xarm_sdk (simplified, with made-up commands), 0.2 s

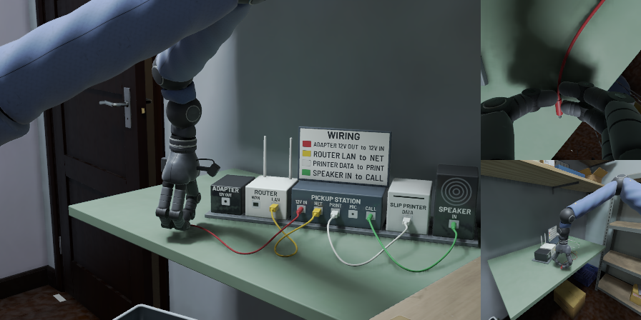R 617 -94 19, -3 5 -100, -84 -54 0, 2, tips 0 -16 159, 15 6 160, -15 11 160. Base. Camera -67 -1240 474, 58 78 -22, 80 -60 0
arm.set_servo_cartesian([617.0, -94.0, 19.1, -179.8, 3.3, -57.6])
arm.set_gripper_position(11)
arm.move_thumb(0.0, -16.1, 159.0)
arm.move_index(15.2, 6.2, 160.4)
arm.move_middle(-15.2, 10.7, 160.3)
base.move(0.0, 0.0, 0.0)

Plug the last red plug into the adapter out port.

arm.set_servo_cartesian([622.7, -95.9, 47.4, -179.0, 2.9, -68.3])
arm.set_gripper_position(0)
arm.move_thumb(0.0, -11.9, 156.7)
arm.move_index(15.2, 4.1, 158.9)
arm.move_middle(-15.2, 7.6, 159.1)
